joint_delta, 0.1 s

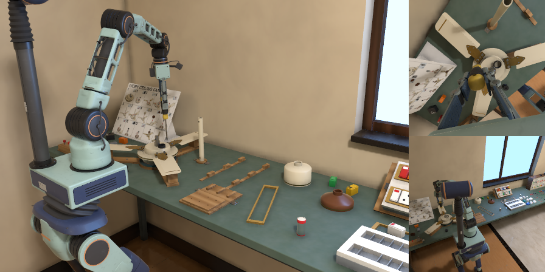R joints -5 25 20 86 -10 68 60, 527 173 260, 3 0 -100, -55 -84 -1, 31. Torso joints 321. Base. Camera -651 -1167 689, 69 65 -31, 67 -74 -3

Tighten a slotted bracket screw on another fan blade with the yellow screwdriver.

R541503548505486498249491
